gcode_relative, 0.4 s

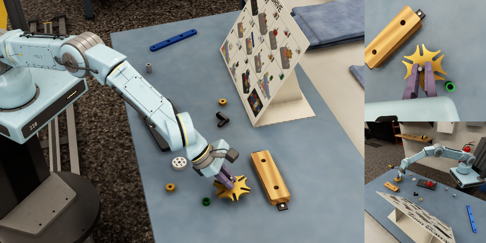R 877 -3 46, 62 15 -77, 24 -97 0, 11. Camera 1344 -786 1064, -46 60 -66, 83 56 -7

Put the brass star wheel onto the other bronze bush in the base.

G91 G1 X-2.5 Y1.1 Z26.3 A0.1 B-0.3 C0.4 S0.4
